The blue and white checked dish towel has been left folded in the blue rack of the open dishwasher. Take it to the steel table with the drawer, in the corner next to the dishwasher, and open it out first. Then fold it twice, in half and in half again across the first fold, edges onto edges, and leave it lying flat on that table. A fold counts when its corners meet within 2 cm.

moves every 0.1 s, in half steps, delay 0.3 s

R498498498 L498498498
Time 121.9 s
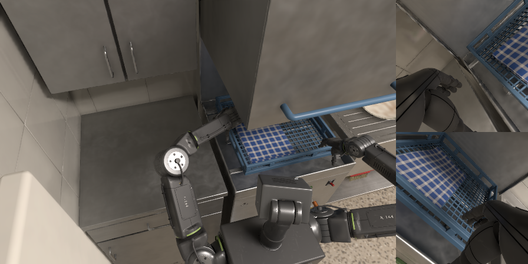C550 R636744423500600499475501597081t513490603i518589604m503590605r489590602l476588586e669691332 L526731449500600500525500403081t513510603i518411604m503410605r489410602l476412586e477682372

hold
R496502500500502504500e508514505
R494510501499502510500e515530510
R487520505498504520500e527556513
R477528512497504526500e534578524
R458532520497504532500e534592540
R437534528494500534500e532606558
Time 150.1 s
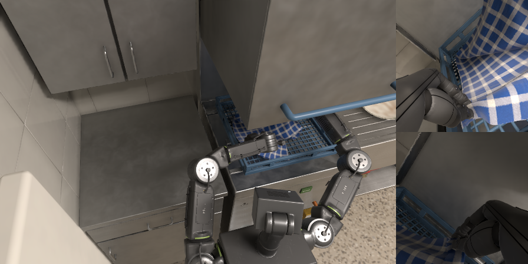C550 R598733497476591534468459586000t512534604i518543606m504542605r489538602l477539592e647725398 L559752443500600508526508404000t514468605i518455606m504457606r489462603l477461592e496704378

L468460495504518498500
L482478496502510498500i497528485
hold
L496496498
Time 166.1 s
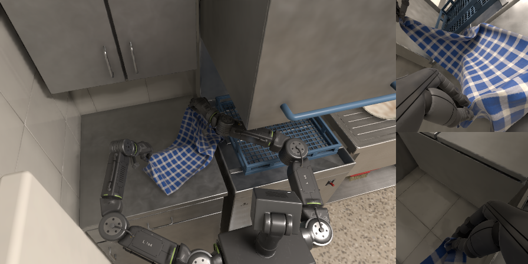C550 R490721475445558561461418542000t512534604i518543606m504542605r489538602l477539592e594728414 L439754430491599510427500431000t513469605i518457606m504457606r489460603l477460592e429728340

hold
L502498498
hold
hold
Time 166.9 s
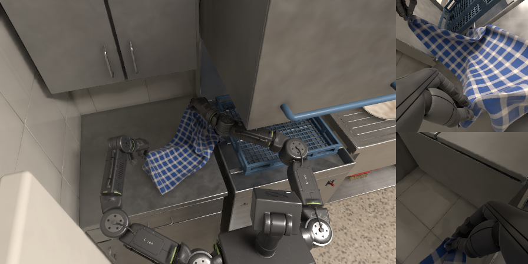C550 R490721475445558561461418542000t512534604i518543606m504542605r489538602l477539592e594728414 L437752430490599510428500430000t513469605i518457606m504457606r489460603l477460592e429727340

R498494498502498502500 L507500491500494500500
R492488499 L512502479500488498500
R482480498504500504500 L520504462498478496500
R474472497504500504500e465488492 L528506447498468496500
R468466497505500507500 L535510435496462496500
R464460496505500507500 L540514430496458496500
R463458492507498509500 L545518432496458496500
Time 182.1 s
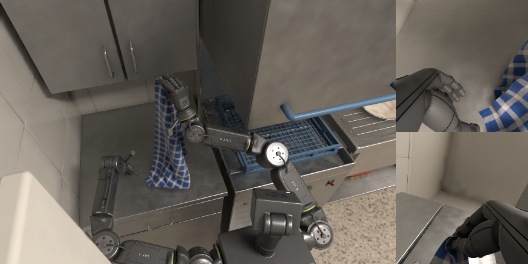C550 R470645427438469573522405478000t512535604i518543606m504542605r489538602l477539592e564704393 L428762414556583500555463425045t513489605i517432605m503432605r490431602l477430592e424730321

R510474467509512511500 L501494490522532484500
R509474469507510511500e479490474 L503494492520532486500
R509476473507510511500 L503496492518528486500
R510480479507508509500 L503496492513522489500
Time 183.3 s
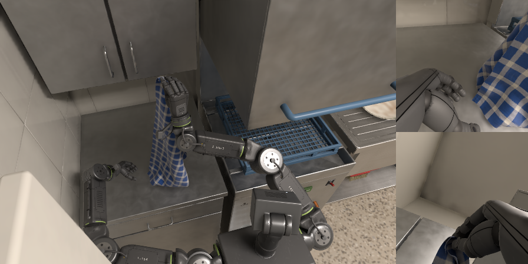C550 R473636417455455577530411466000t512535604i518543606m504542605r489538602l477539592e558701386 L428760411568573496516480403045t513489605i517432605m503432605r490431602l477430592e423736319

hold
hold
hold
hold
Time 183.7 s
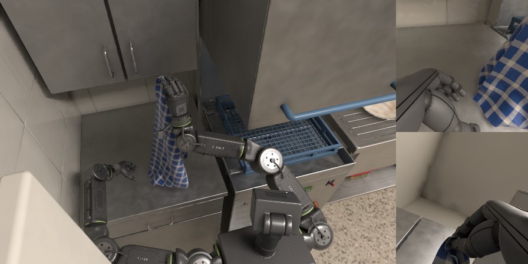C550 R473636417455455577530411466000t512535604i518543606m504542605r489538602l477539592e558701386 L428760411568573496516479403045t513489605i517432605m503432605r490431602l477430592e423736319

hold
hold
hold
L506502505500504500500t500498500i500503500m500503500r500503500l500502500
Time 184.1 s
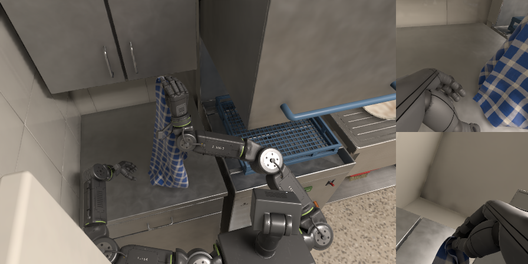C550 R473636417455455577530411466000t512535604i518543606m504542605r489538602l477539592e558701386 L428760411568573496516479403045t513489605i517432605m503432605r490431602l477430592e423736319

R504498496 L507506513500510500500t500496499i500502500m500501500r500505500l500505500
L511514529500518500500t501482497i500509499m500505499r500504500l500504500
L515520544500526498500t500497500i500502500m500503500e516484576
L519524552502530498500t501487498i500508499m500505499e521488591
L519522552504532500500t499506501i500498501m500501501
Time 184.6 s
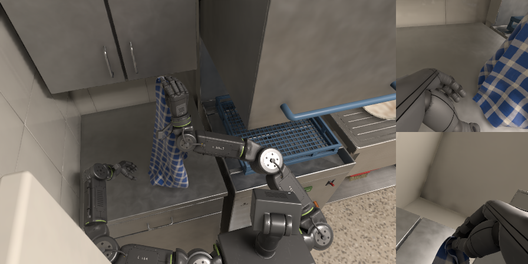C550 R473636417455455577530411466000t512535604i518543606m504542605r489538602l477539592e558701386 L428761412568573493513479403040t513487604i517434605m503433605r490435602l477433592e423735323

L516518542502526500500
L513514528502518500500
L508506515
L506500505502504500500
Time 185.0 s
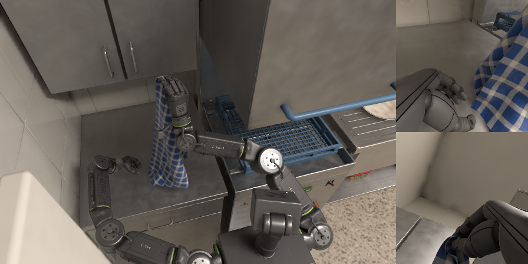C550 R473636417455455577530411466000t512535604i518543606m504542605r489538602l477539592e558701386 L431765421566573482495480402028t513479604i517439605m503437605r490436602l477434592e427734338

hold
hold
hold
hold
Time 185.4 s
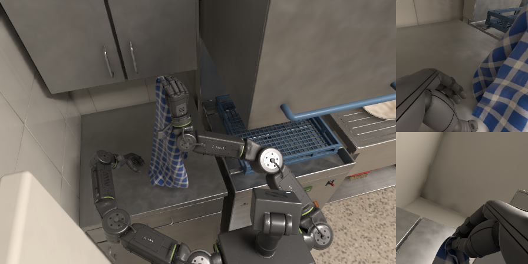C550 R473636417455455577530411466000t512535604i518543606m504542605r489538602l477539592e558701386 L432767424565572478489481402035t512484604i517437606m503437606r490436602l477434592e428734342

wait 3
L510502499
L520504502
L534510506
L543512509502500502500
L546514507
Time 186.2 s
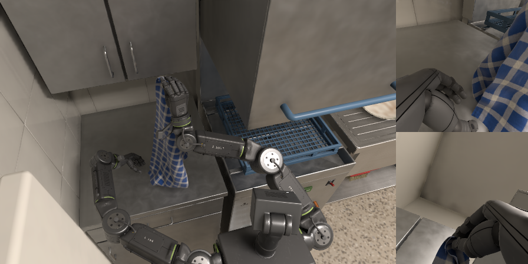C550 R473636417455455577530411466000t512535604i518543606m504542605r489538602l477539592e558701386 L433767424565573478489481402035t512484604i517437606m503437606r490436602l477434592e428734342

L544512503
L539508492502500500500
L534506481
L524502478
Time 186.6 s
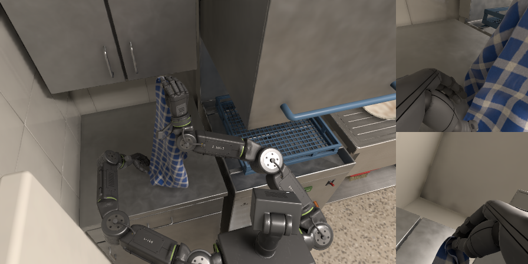C550 R473636417455455577530411466000t512535604i518543606m504542605r489538602l477539592e558701386 L440770425565573479489481402035t512484604i517437606m503437606r490436602l477434592e427735340

L518502480
hold
hold
hold
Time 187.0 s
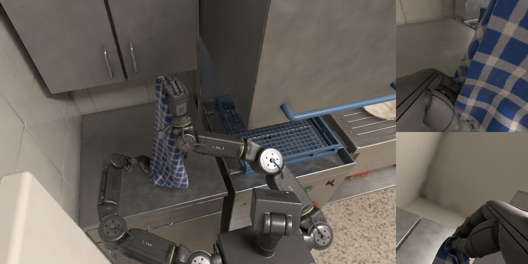C550 R473636417455455577530411466000t512535604i518543606m504542605r489538602l477539592e558701386 L444771423565573479489482402035t512484604i517437606m503437606r490436602l477434592e426735335

hold
hold
hold
hold
hold
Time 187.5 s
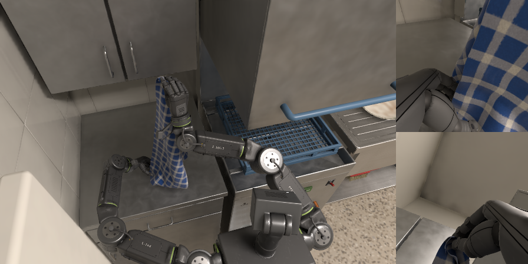C550 R473636417455455577530411466000t512535604i518543606m504542605r489538602l477539592e558701386 L445771422565573479489482402035t512484604i517437606m503437606r490436602l477434592e426736335

Lt500495500i500506500m500506500r500505500l500505500
hold
Li500506500m500506500r500505500
Lt500496500i500506500m500506500r500505500l500505500
Lt500496500i500506500m500506500r500505500l500505500
Lt500496500i500506500m500506500r500505500l500505500
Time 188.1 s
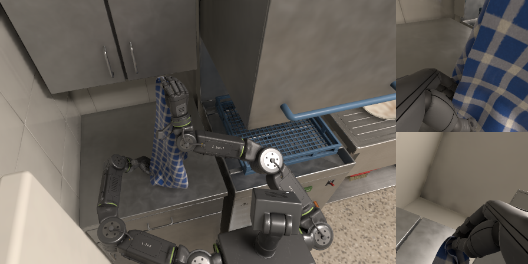C550 R473636417455455577530411466000t512535604i518543606m504542605r489538602l477539592e558701386 L445771422565573479489482402025t512480604i517442606m503442606r490440602l477439592e426736335

Lt500496500i500507500m500506500r500505500l500505500
Lt500496500i500506500m500506500r500505500l500505500
Lt500496500i500507499m500506499r500505500l500505500
Lt500495500i500507499m500506499r500505500l500505500
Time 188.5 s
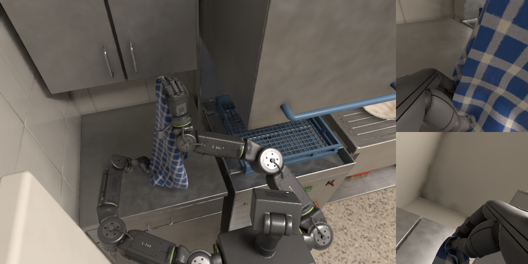C550 R473636417455455577530411466000t512535604i518543606m504542605r489538602l477539592e558701386 L445771422565573479489482402015t512476604i517449606m503448606r490446602l477444592e426736335

Lt500495500i500506499m500506499r500505500l500505500
Lt500495500i500505499m500505500r500505500l500505500
Lt500495500i500504499m500505500r500505500l500506500
Lt500494500m500504500r500505500l500506500
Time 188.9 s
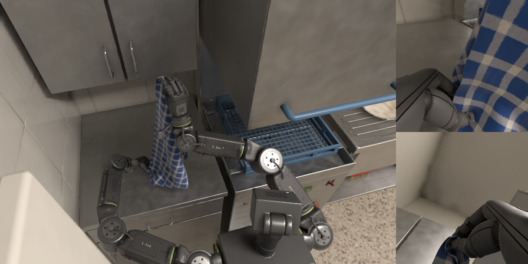C550 R473636417455455577530411466000t512535604i518543606m504542605r489538602l477539592e558701386 L445771422565573479489482402002t512471605i517457605m503456605r490452602l477450592e426736335

Lt500493500r500505500l501506500
Lt500492499r500505500
Lt501488496i499505498m501504498
Lt503472487i498514494m501508496
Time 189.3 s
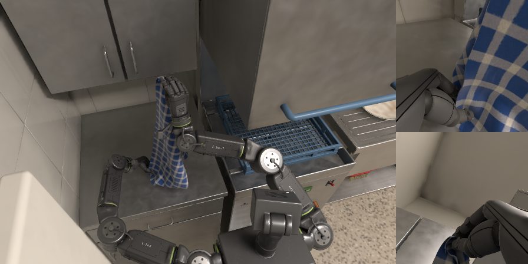C550 R473636417455455577530411466000t512535604i518543606m504542605r489538602l477539592e558701386 L445771422565573479489482402000t512469606i518458605m503460606r489459602l476458592e426736335

Lt506460474i497522488m502512492
Lt507457470i497525486m502513492
hold
hold
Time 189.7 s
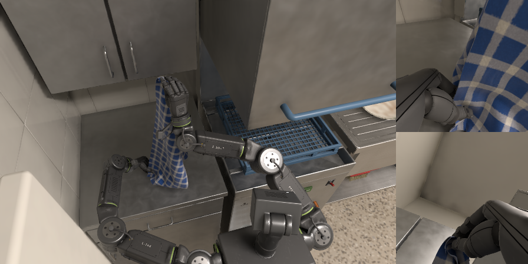C550 R473636417455455577530411466000t512535604i518543606m504542605r489538602l477539592e558701386 L445771422565573479489482402000t513465605i518458606m502462605r489462602l477460592e426736335

hold
hold
hold
hold
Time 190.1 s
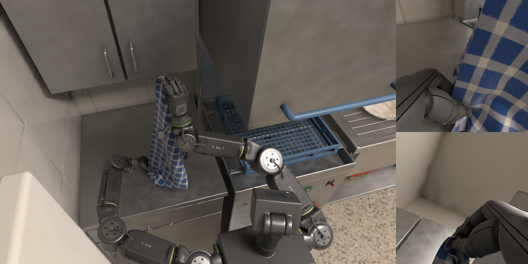C550 R473636417455455577530411466000t512535604i518543606m504542605r489538602l477539592e558701386 L445771422565573479489482402000t513463604i518458605m504462605r489462602l477460592e426736335

hold
hold
hold
hold
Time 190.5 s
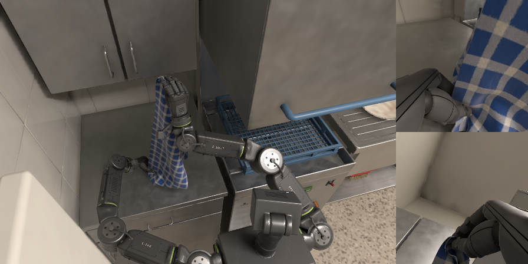C550 R473636417455455577530411466000t512535604i518543606m504542605r489538602l477539592e558701386 L445771422565573479489482402000t513463604i518458605m504462605r489462602l477460592e426736335

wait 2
R506502497 L497486494504498504500
R509508495498500498500 L489472489507498509500
R513516493496498496500 L478446482514498520500
R515522492494498495500 L468426477519498526500e494476459
R519526490494498495500 L461410472523496533500e495472453
R519528490492498495500 L455404467526494535500e496474447
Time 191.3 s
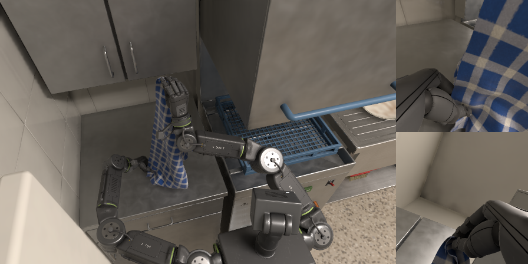C550 R473637417455455577530411466000t512535604i518543606m504542605r489538602l477539592e559701387 L444769422563575481490484402000t513464604i518458605m504462605r489462602l477460592e425735333

R519530492492498495500 L452406463528492535500
R519530494495496493500 L452410461531492533500t507460472
R519528496495496493500 L452416459531490531500
R520526498494496495500 L452418459531488529500
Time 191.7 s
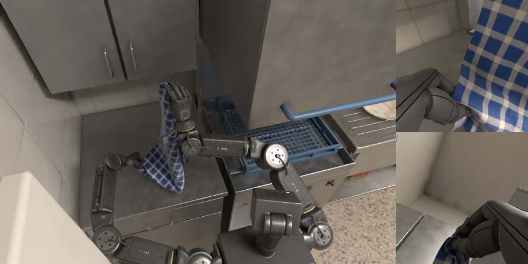C550 R476641416452460578528409470000t512535604i518543606m504542605r489538602l477539592e564701391 L436756418549587493494495400000t513463604i518458605m504462605r489462602l477460592e424731325

R521526496494496495500e524502517 L452420457531486527500
R521526496496496496500e523502514 L452420457533486528500
R518526498496496496500e523504514 L452422457533486528500
R518526498494496495500e521506514 L452422457533486528500
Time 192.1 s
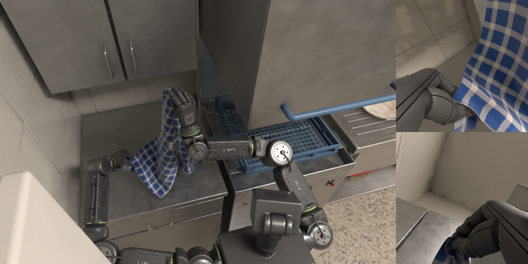C550 R478647415449464578525407474000t512535604i518543606m504542605r489538602l477539592e569703395 L427741412531594512499513401000t513464604i518458605m504463605r489462602l477460592e423731315

R518526498494496497500 L452422457533484528500
R520526498494496497500 L452424457533484530500
R520526498494496495500 L452422457533484530500
R520526498494496495500 L454424457533484528500
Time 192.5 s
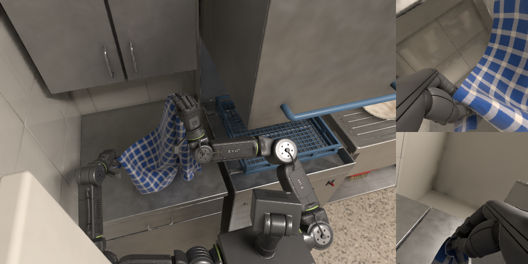C550 R481652415446468578523405477000t512535604i518543606m504542605r489538602l477539592e573703398 L417728405514593533504533406000t513464604i518458605m504463605r489462602l477460592e423734307

R522526498496496496500 L457424453533482526500
R524526497496494496500 L461422452534480524500
R526526497496492496500 L463422450534478522500
R528526497494492495500e531506513 L465422450534476520500
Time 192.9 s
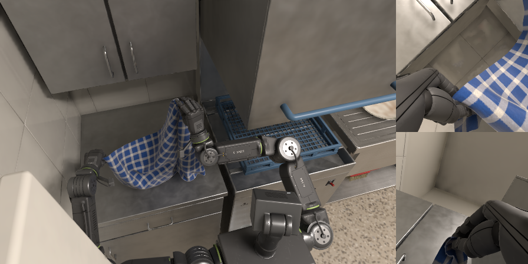C550 R484657415443473578521404481000t512535604i518543606m504542605r489538602l477539592e578705401 L407713397492584554505554416000t513464605i518458605m504463604r489462602l477460592e423739300

R528526497496492498500e531506513 L465422450534476520500
R528526497496492498500 L465420450534474520500
R527526495496492496500 L467422450534474520500
R528526497494492495500 L467422450534474520500
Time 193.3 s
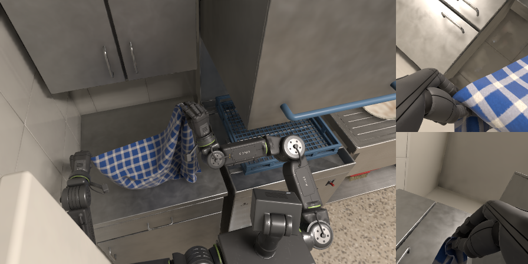C550 R488662414440476576519403484000t512535604i518543606m504542605r489538602l477539592e583707403 L400701390476571566507569428000t513464605i518458605m504464604r489462602l477460592e424741297

R529526493496492496500 L469424447532476517500
R532528487496490498500 L474428441530476517500
R533530475496488498500 L488436424527474515500
R536530462498486500500e526538521 L501444410521474514500
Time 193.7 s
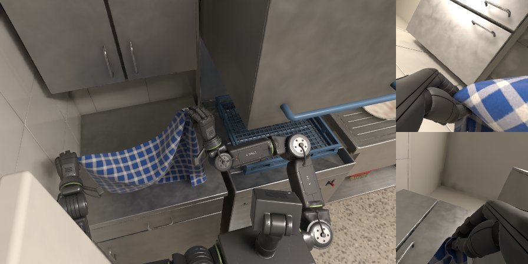C550 R492667414436479574518402488000t512535604i518543606m504542605r489538602l477539592e589708406 L393686382458553574508583445000t513464605i518458605m504464604r489462602l477460592e424742295

R537530450498484500500e517556526 L515452395515474512500
R540530444498482500500e511570529 L519464391511476509500
R536532443497482492500e516560524 L520484408503480506500
R534532447496484481500e527534513 L518504427498486504500
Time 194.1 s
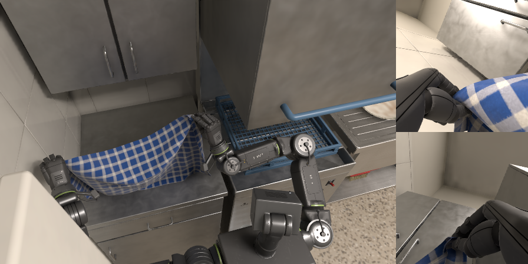C550 R497672410430482569517402491000t512535604i518543606m504542606r489538602l477539592e594712409 L389675370443537573507591460000t513464605i518458605m504465604r489462602l477460592e424744293

R527530455495486471500e540504502 L513522451492492501500
R523530458494488463500e549480493 L510534467488496499500
R520530460494488457500e554468488 L508542477484498498500
R520532460495488455500e556464484 L508546481484500498500
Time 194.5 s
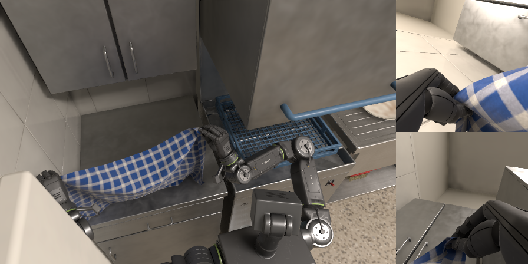C550 R503679399422488562511401495000t512535604i518543606m504542606r489538602l477539592e600721413 L392671352432532566508593464000t513464605i518458605m504465604r489462602l477460592e426749290

R520532462495488455500e554462480 L508546481484500498500
R520532462495488455500e553460475 L508546481484500496500
R518532462492488457500e549458473 L508546481484498496500
R518534464492488457500e547458471 L508548483484498496500
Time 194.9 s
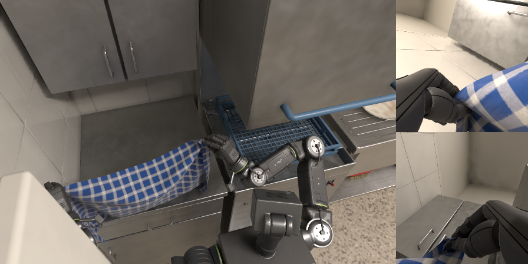C550 R505685393418508556490401498000t512535604i518543606m504543606r489538602l477539592e607717411 L392678349432537563509590457000t513463605i518458606m504465604r489462602l477460592e426753288

R519538470490488457500 L505552486482500496500e515522471
R523546476486490456500 L505558492480500498500e520520464
R526554485482494458500 L504564498476500497500
R527560491480498458500 L504570502476500497500
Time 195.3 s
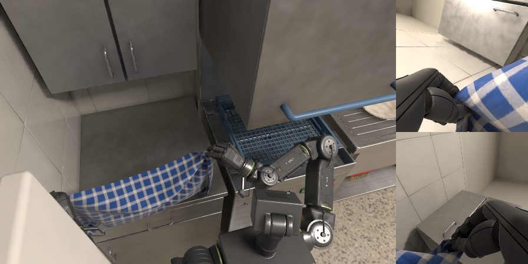C550 R508692386420534549461408500000t512535604i518543606m504543606r489538602l477539592e617709405 L394688345432544558511585448000t513463604i518458606m504464604r489462602l477460592e429758284

R526564497480498458500 L503574506474502495500e522518466
R526566499480498458500 L501576506474502495500e524514462
R524568499480498458500 L503576506472502495500e521512468
R526568499478500457500 L503574506474500495500e524508464
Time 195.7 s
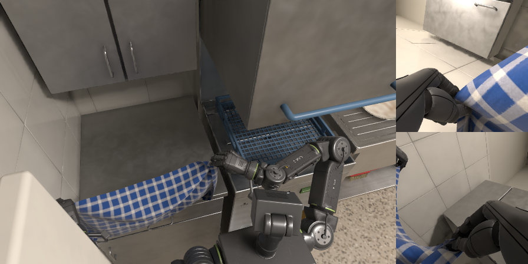C550 R513703383430558541439421507000t512535604i518543606m504543606r489538602l477539592e624706401 L394700345433553552512577437000t513463604i518457606m504464604r489462602l477460592e432762278

R524568499478500457500 L501574506474500495500e524502464
R524568499478500457500 L501574506474500495500
R524568499480498458500 L501576506472500497500
R524568499480498460500 L503576508472502497500
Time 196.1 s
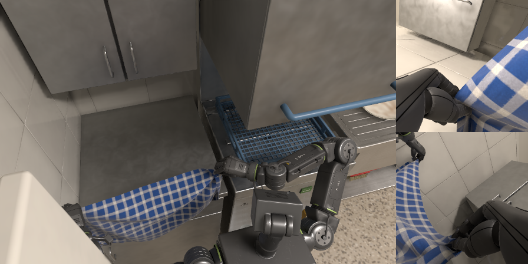C550 R517714383444576534423437514000t512535604i518543606m504543606r489538602l477539592e626705400 L394712346434561544514567427000t513463604i518457606m504464604r489462602l477460592e436764273

R524566501480498460500 L503574508474502497500
R522562500482500462500 L503568506476502495500e511506487
R518550500485500470500 L502552504482500496500
R514534497490500479500 L502536502486500497500
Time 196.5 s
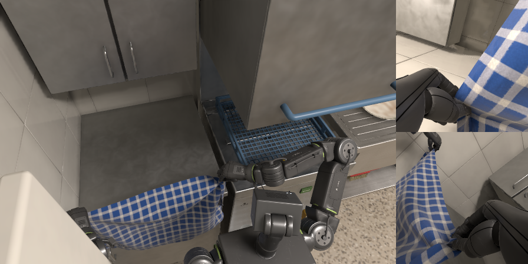C550 R522728383468592521409463521000t512535604i518543606m504543606r489538602l477539592e625706401 L394728347436570532515553416000t513462604i518457606m504464604r489462602l477460592e440765267

R510518499 L502518500
R506508499499500494500
L502500498
R502498498
